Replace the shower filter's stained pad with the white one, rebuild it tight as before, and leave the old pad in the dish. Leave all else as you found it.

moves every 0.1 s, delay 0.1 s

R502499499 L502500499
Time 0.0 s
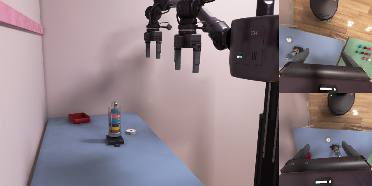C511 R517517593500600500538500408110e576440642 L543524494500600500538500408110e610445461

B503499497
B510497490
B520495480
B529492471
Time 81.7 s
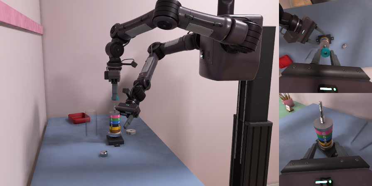C511 R474596549458558430414500552064e526511653 L473561543500600500501500400031e527471492

R495500489 L515516468500513500500
L517521463500516500500
L518523460500517500500
R501499499 L518525459500517500500
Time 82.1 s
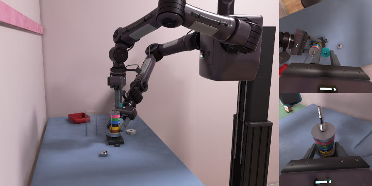C511 R471597545458558430414500552064e525512650 L478567531499600500482500402031e528472480

R501499499 L517526461500517500500
L516530464500516500500
L514535468500513500500
L512540475500510500500
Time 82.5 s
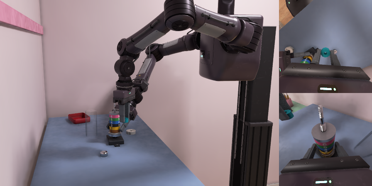C511 R471597544458558430414500552064e525512650 L486582512500600500455500410031e533477464

L509543482500508500500
L505543489500505500500e496530500
L503540495500503501500e496531502
L502531498e496523506
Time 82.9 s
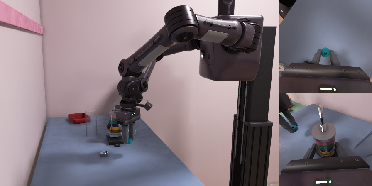C511 R471597544458558430414500552064e525512650 L489601505500600500446500416031e533489462

L501522500
L501515500
L501510500500500500519
hold
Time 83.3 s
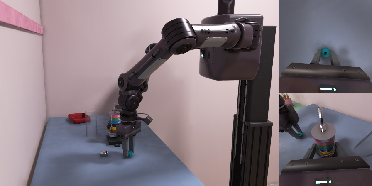C511 R471597544458558430414500552064e525512650 L489610505499600500446500416031e532494463

L501501500
hold
hold
hold
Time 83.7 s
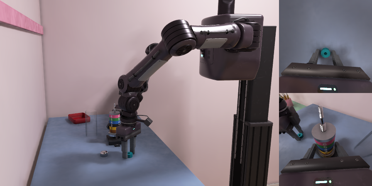C511 R471597544458558430414500552064e525512650 L489611505500600500445500416049e532494464

hold
hold
hold
hold
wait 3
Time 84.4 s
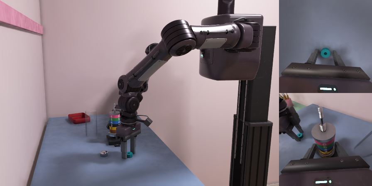C511 R471597544458558430414500552064e525512650 L489611505500600500446500416050e532494464

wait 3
L500499500
hold
hold
L502495500
R500499500500500500460 L502490500
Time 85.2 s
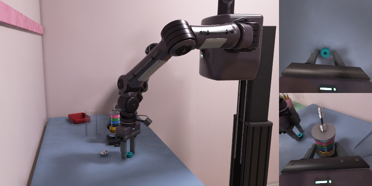C511 R471597544458558430414500552064e525512650 L489611505500600500446500416050e532494464

R500499501500500500460 L501488500
R501499500500500500460 L501488500
L501489500500503500500
L501491500500506500500
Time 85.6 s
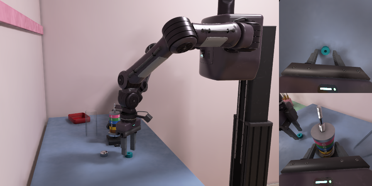C511 R471597545458558430414500552060e525512650 L489606505500600500445500416050e533491462

R501499500500500500460 L501489500500509500500
R501499500500500500490 L501486500500512500500
R501499500500500500490 L501486499500513500500
R501499500500500500490 L501487500500512500500e501497499
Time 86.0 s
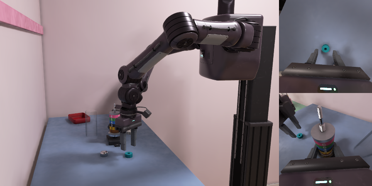C511 R471597544458558430414500552047e525512650 L489602505500600500435500424050e533488462

L501490500500508500500e501501499
L501494499499508500500
R501496500 L501497500500525500500
R501492500 L502499501500544500500e498496504
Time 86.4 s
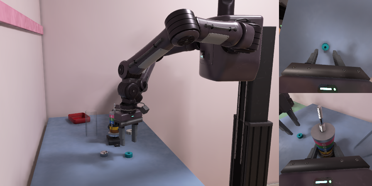C511 R471597544458558430414500552047e525512650 L489598504500600500424500435050e534486461

R501484500 L502499500500552500500e498499503
R501477500 L501499500500554500500e498500503
R501469500 L501499500500554500500e499502501
R501464500 L501500500500554501500e499501502
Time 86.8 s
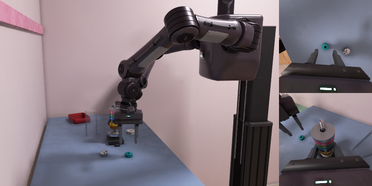C511 R471591545458558430414500552047e525509652 L489597505500600500400500504050e533485462

R501460500 L501499499500554501500e499501502
R501459500 L502499500500554500500e499503501
R501460500 L502500500500554500500e498502503
R501461500 L501499500499551501516e498503503
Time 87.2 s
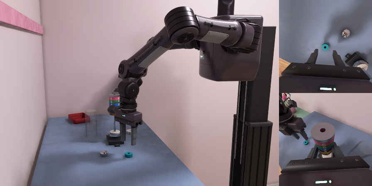C511 R471574545458558430414500552047e527501657 L489597505500600500436500577050e534485461

R500465501 L501497505499532502500
R499470503 L502496511499512503500
R497478506500502500500 L501493521499506507500
R493485511500503500500 L502490530499506510500
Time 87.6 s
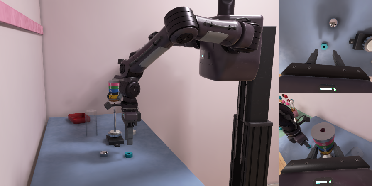C511 R471559545458558430414500552047e529494660 L489597507497600499481500598052e533485462

R489492516500504501500 L502488538498507513500
R485499521500505501500 L502487545498508515500
R480504527500507500500 L502489547499509515500
R477507532500508500500e506500506 L502492546500509515500
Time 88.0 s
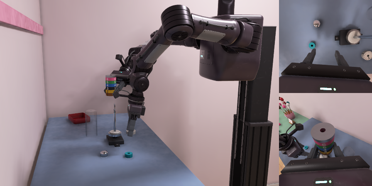C511 R465555552453558433418500557047e532492663 L490592523478598498492500600066e530483468

R476508534500508500500 L502497545500509515500
R475508534500508501500 L502502544501509515500
R475510535500509501500 L503508544502509515500
R475512534500509500500 L503512544502509516500e491516538
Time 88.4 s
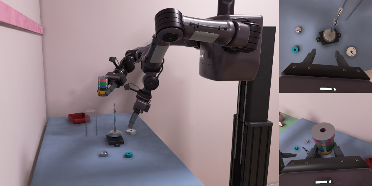C511 R454559567446558439425500567047e535493667 L490591544457590503507500600066e526485481

R475513533500509500500 L503515544502509516500e494518540
R476515533500509500500 L503517543503509515500e498520538
R477516533500509500500 L503516539503508513500e500524530
R478517532500509501500 L502513532503507511500e501525518
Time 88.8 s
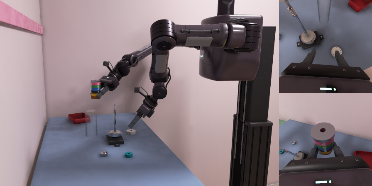C511 R441567585437558448437500577047e537496668 L491599567436576514522500598066e523495501

R478519531500509501500 L502509521502505508500e502521509
R478520530501509500500 L502504512502503505500e502512505
R478521530501509500500 L502501506e502505504
R479521531500509500500 Le501502501
